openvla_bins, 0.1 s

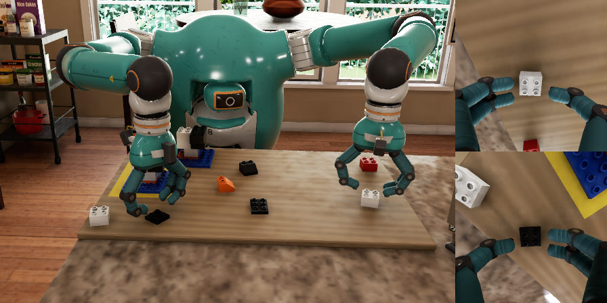R -127 101 827, -2 93 37, 62 -28 73, 41, tips 0 -29 129, 12 29 130, -12 28 130. L 271 75 880, -1 92 39, -95 -13 29, 43, tips 0 31 130, 12 -29 131, -12 -29 131. Base. Camera 438, 1 -93 -38

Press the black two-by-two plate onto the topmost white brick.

128 128 128 128 128 128 82 128 128 128 128 128 128 128 128 128 128 128 128 128 128 128 87 128 128 128 128 128 128 128 128 128 128 128 128
